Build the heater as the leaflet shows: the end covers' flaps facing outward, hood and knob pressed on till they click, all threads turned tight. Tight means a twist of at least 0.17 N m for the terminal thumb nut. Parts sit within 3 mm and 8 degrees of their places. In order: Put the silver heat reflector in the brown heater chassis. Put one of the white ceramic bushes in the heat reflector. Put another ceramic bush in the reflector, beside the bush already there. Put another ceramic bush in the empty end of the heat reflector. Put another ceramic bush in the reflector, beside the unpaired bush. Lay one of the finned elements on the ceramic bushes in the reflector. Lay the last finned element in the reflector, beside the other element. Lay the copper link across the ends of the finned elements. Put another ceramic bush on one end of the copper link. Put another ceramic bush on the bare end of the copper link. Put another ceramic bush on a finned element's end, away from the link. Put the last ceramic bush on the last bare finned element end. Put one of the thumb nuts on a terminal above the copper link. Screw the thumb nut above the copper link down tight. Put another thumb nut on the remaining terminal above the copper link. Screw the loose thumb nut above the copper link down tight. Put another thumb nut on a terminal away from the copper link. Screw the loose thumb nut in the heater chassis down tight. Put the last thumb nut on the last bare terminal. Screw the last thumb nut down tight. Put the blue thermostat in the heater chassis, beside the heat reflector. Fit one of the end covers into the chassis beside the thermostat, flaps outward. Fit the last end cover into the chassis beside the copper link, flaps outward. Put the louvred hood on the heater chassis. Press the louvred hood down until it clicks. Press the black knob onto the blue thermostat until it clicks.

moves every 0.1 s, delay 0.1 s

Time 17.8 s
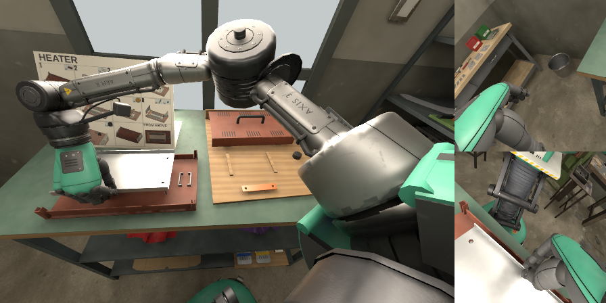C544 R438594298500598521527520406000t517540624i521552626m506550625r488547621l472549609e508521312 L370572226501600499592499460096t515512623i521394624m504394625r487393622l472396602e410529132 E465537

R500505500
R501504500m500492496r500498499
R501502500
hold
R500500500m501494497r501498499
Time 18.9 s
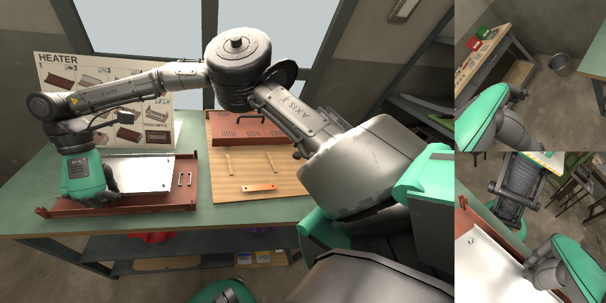C544 R438598298499598521527520406000t516540624i521552626m503550625r488547621l472549609e508524312 L370572226501600499592499460096t515512623i521394624m504394625r487393622l472396602e410529132 E465537

R499511501492501498500
R500507503485500496500
R499506504482500496500
R499508503481501495500t500532483i497480490m501495498r500499500
R499509503481501495500t499512496i499493498m500499500
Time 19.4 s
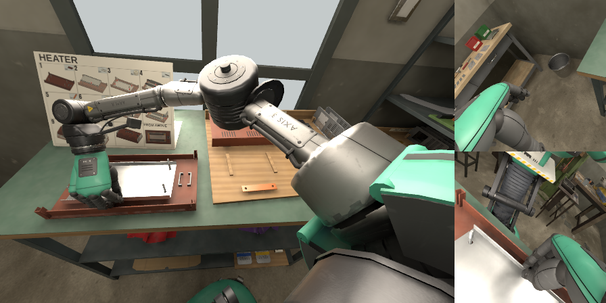C544 R438604298503600501526501403000t516540624i521551626m503550625r488547621l472549609e505533311 L370572226501600499592499460096t515512623i521394624m504394625r487393622l472396602e410529132 E465537

R499509502482500495500t500499500i500501500m500501500r500500499
R500507501489500496500t500498500i499501500m500502500r500501499l500502500
R500504499t500498500i500501500m500502500r500501499l500503500
Rt500498500i500502500m500503500r500502500l500504500
Rt500494500i500505499m499509500r500504499l499507500
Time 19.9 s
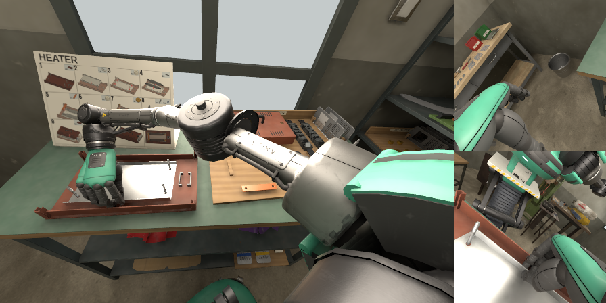C544 R438606299510597477524475406000t516539624i521554627m503550626r487550622l472551609e497545304 L370572226501600499592499460096t515512623i521394624m504394625r487393622l472396602e410529132 E465537

Rt500493500i500507499m500512500r501509500l500507500
Rt500492500i499504499m501512500r500508500l500506500
R501499497t499492501m501512501l501505500
R501486495t499492502m501512501r499504501
R501475496t499496502i500499500m501507502e508489509
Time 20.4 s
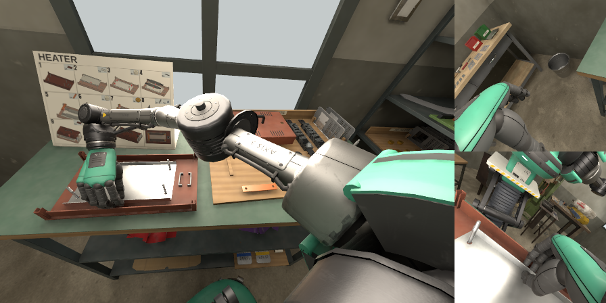C544 R438606299510597477523475406006t516536623i521560625m504555624r488558621l472559609e497545304 L371572226501600498592498460096t515512623i521394624m504394625r487393622l472396602e411529132 E465537

R501479498t500503500i500498500m500500501r500500501e506491507
Rt501513496i500495498m500493499r500499500
Rt500503500i501500500m500498500
R500500500t500503500i500499500
Rt500506499i500497500m500500499
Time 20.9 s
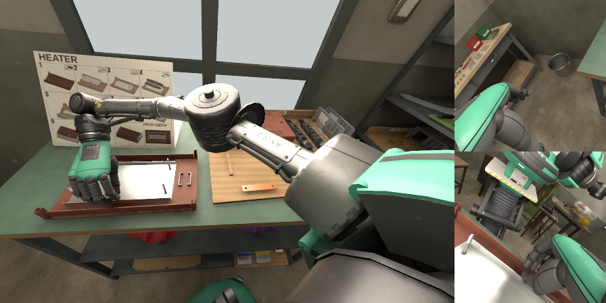C544 R438599299510597478524476406005t516538623i521556624m504559625r487559622l473561609e499541306 L370572226501600499592499460096t515512623i521394624m504394625r487393622l472396602e410529132 E465537

Rt500497500i500502500m500502500
Rt499491502i500509502m500504501
Rt499474504i501526504m500516503r501490492l501496498
Rt500463502i502535502m501530503r502480474l506482486
Rt501460498i502536498m502537500r503481456l507477469
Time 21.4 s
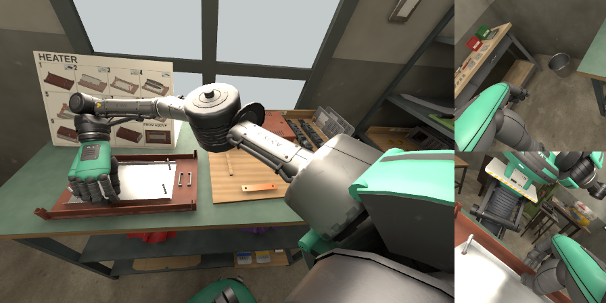C544 R438599299510597478524476406021t515529625i521566627m504565626r487557620l473560609e499541306 L370572226501600499592499460096t515512623i521394624m504394625r487393622l472396602e410529132 E465537

Rt501470496i502527496m502531498r501492457l505483456
Rm501519497r500500475l501495465
Rr500502488
hold
Rr500501496
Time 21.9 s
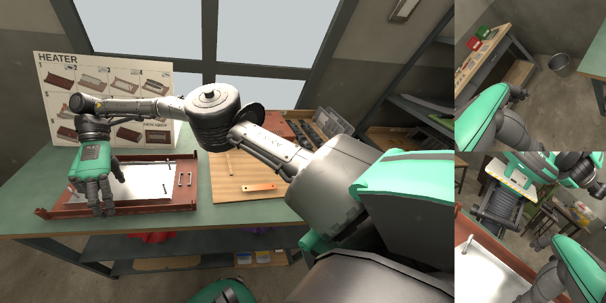C544 R438599299510597478524476406096t515489623i524605625m506605626r490540571l479538563e499541306 L370572226501600499592499460096t515512623i521394624m504394625r487393622l472396602e410529132 E465537

Rr500500498l500500499
R503497501t500508501i500495501m500497500
R518484505500502500500t500514501i500489501m500491500r500500499
R536472510501506500500t499517501i500486501m500488500
R554474515501512499500t499514500i500488500m500488500
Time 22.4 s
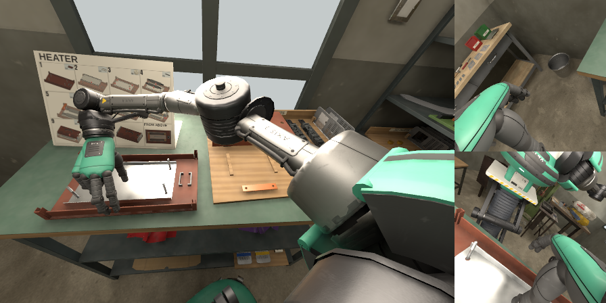C544 R443595300510597478522476405086t516498624i524597626m506601625r490540566l479539560e504539310 L371572226501600499592498460096t515512623i521394624m504394625r487393622l472396602e411529132 E465537

R565484518501517499500t500514500i500489500m500488500
R570493519502523498500t500514500i500489500m500488500
R571497518502528497500t500514500i500489500m500488500
R571498517502532497500t500511500i500489500m500488500
R571499517503535496500t500509500i500488500m500488500
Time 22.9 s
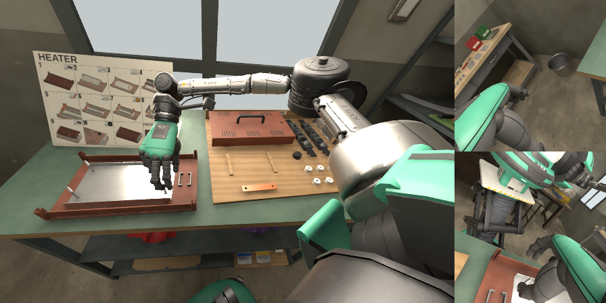C544 R476590309504598480484481403047t515519624i524580626m506582625r490540566l479539560e548531325 L370572226501600499592499460096t515512623i521394624m504394625r487393622l472396602e410529132 E465537

R571499517503538496500t500501500i500494500m500488500
R570499517503539496500t500501500i500494500m500495500
R569500517503540496500t500502500m500495500
R568500517504541496500t501507499i500494499m500498499r500500499l500500499
R568499517504541496500t500501500i500498500m500498500r501500500l501500500
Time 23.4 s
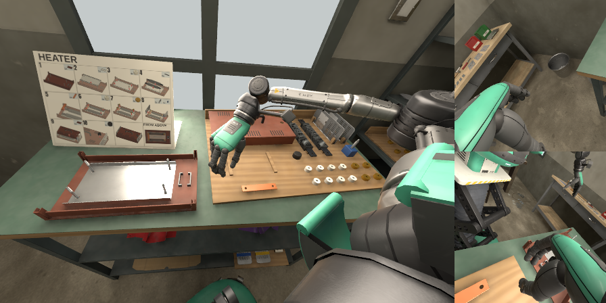C544 R512589319498599486424489436030t515524624i524569626m506569625r490540566l479539560e597534306 L370572226501600499592499460096t515512623i521394624m504394625r487393622l472396602e410529132 E465537

R569499517504540496500t500503499i500497499m500498499r500501500e544524423
R569500518504538496500t500498500i500501500m500500501r500500501l500500501e531523426
R569501518504535496500i500501500e519519434
R569500518503532497500t500498501e512510444
R569501518503529497500e506507454
